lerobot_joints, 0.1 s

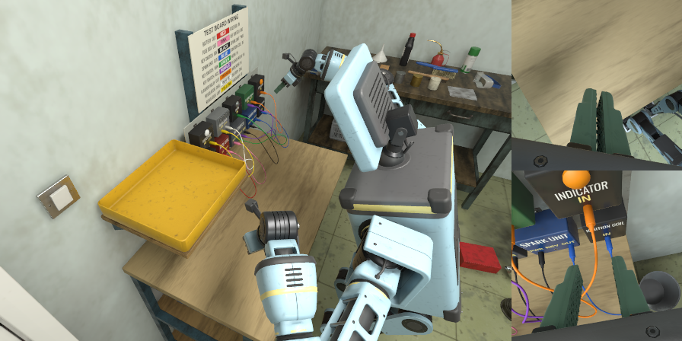R joints 148 61 -115 73 97 -61 10, 653 -501 323, 62 1 -78, 3 -100 0, 31. L joints 118 87 -64 140 -74 83 -164, 352 299 276, 34 -28 -90, -64 -77 0, 4. Torso joints 427. Base. Camera 143 738 981, 34 -67 -66, -89 -46 1
{"right_j1.pos": 147.8, "right_j2.pos": 60.6, "right_j3.pos": -115.2, "right_j4.pos": 73.4, "right_j5.pos": 97.5, "right_j6.pos": -60.8, "right_j7.pos": 9.8, "right_grip.pos": 28, "left_j1.pos": 117.6, "left_j2.pos": 87.5, "left_j3.pos": -64.1, "left_j4.pos": 140.1, "left_j5.pos": -74.2, "left_j6.pos": 82.8, "left_j7.pos": -164.2, "left_grip.pos": 3, "t1.pos": 426.9, "forward.pos": 0.0, "left.pos": 0.0, "turn_left.pos": 0.0}

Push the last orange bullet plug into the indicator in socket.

{"right_j1.pos": 150.9, "right_j2.pos": 72.2, "right_j3.pos": -111.3, "right_j4.pos": 89.1, "right_j5.pos": 91.2, "right_j6.pos": -67.0, "right_j7.pos": 15.2, "right_grip.pos": 57, "left_j1.pos": 117.7, "left_j2.pos": 87.4, "left_j3.pos": -64.0, "left_j4.pos": 140.1, "left_j5.pos": -74.1, "left_j6.pos": 83.0, "left_j7.pos": -164.1, "left_grip.pos": 6, "t1.pos": 426.6, "forward.pos": 0.2, "left.pos": 0.0, "turn_left.pos": 0.0}
